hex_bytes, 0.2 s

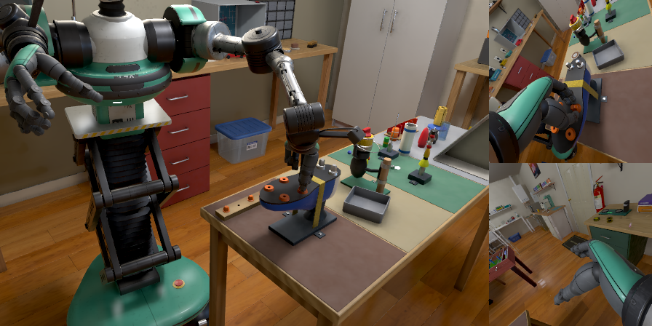R -254 205 557, 81 54 -25, -26 -6 -96, 96, tips 15 -12 123, 21 106 124, 4 106 125, -13 107 122, -28 104 102. L 162 442 761, 0 100 1, -24 1 -97, 21, tips 15 -29 124, 23 -65 125, 6 -64 125, -10 -40 66, -21 -39 59. Base. Camera 614, 2 46 89, 100 -5 0

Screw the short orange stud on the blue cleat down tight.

800800800800800800000800800800800800800800800800800800800800800800800800800800800800C90800800800800800800800800800800800800800800800800800800
